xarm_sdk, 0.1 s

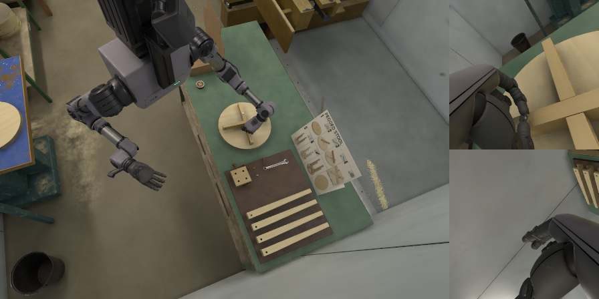R 310 -285 1375, 53 17 83, 81 18 -56, 96, tips 15 -12 123, 26 105 124, 5 106 125, -16 106 122, -40 102 103. L 296 389 927, 0 0 -100, 21 98 0, 1, tips 14 -35 108, 22 -57 109, 5 -45 63, -12 -43 55, -28 -40 51. Base. Camera 717 -311 2409, -26 31 -92, 67 74 5
right.set_servo_cartesian([310.1, -284.7, 1374.5, -34.1, -2.4, -75.8])
right.set_gripper_position(850)
right.move_thumb(15.1, -12.1, 123.1)
right.move_index(25.9, 105.4, 124.4)
right.move_middle(5.0, 106.3, 125.3)
right.move_ring(-16.1, 106.2, 121.7)
right.move_little(-39.7, 102.0, 103.2)
left.set_servo_cartesian([295.6, 388.6, 927.0, -179.9, 0.2, 167.8])
left.set_gripper_position(11)
left.move_thumb(14.4, -34.6, 108.0)
left.move_index(21.7, -56.5, 109.3)
left.move_middle(5.0, -45.3, 62.6)
left.move_ring(-11.8, -42.9, 55.3)
left.move_little(-27.7, -39.9, 50.7)
base.move(0.0, 0.0, 0.0)

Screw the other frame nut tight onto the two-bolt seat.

right.set_servo_cartesian([309.9, -284.5, 1374.3, -34.1, -2.4, -75.7])
right.move_thumb(15.0, -12.0, 123.1)
right.move_ring(-16.1, 106.2, 121.8)
left.set_servo_cartesian([295.5, 389.6, 929.0, -179.9, 0.2, 169.3])
left.set_gripper_position(0)
left.move_thumb(15.4, -35.6, 107.0)
left.move_index(21.7, -54.5, 108.3)
left.move_middle(5.0, -44.5, 63.4)
left.move_ring(-11.6, -42.1, 55.9)
left.move_little(-27.5, -40.0, 50.7)
base.move(0.0, 0.1, 0.0)
